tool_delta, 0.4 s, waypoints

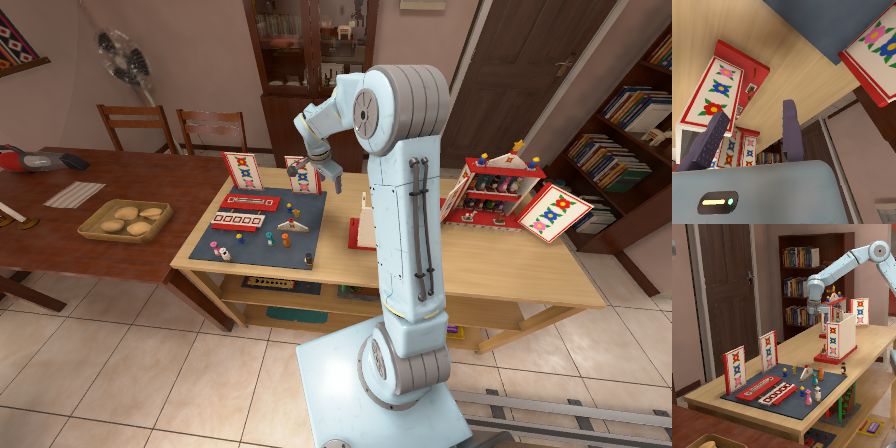R -41 457 593, 8 98 16, -68 -6 73, 66. Base. Head -19 49. Camera 710, 0 76 65, 100 0 0

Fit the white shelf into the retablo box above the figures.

R608587554493493459500 B500500500
